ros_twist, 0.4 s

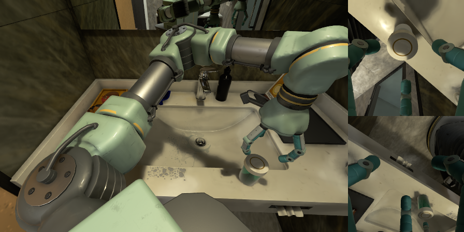R 458 -205 215, 1 0 -100, -78 63 -1, 79, tips 0 -48 147, 41 23 146, -41 24 147. L 427 87 159, 1 0 -100, 84 54 0, 80, tips 0 48 147, 41 -24 146, -41 -24 147. Base. Head 48 42. Camera 82 61 495, 50 55 -67, 74 -67 0

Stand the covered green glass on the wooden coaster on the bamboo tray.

right_twist: {linear: {x: 0.000, y: 0.000, z: 0.000}, angular: {x: 0.00, y: 0.00, z: 0.00}}
right_gripper: {position: 0.080}
right_thumb: {thumb_x: 0.000, thumb_y: 0.000, thumb_z: 0.000}
right_index: {index_x: 0.000, index_y: 0.000, index_z: 0.000}
right_middle: {middle_x: 0.000, middle_y: 0.000, middle_z: 0.000}
left_twist: {linear: {x: -0.002, y: -0.003, z: 0.001}, angular: {x: 0.00, y: 0.00, z: 0.00}}
left_gripper: {position: 0.080}
left_thumb: {thumb_x: 0.000, thumb_y: 0.000, thumb_z: 0.000}
left_index: {index_x: 0.000, index_y: 0.000, index_z: 0.000}
left_middle: {middle_x: 0.000, middle_y: 0.000, middle_z: 0.000}
cmd_vel: {linear: {x: 0.000, y: 0.000}, angular: {z: 0.000}}
head: {pan: 0.00, tilt: 0.00}
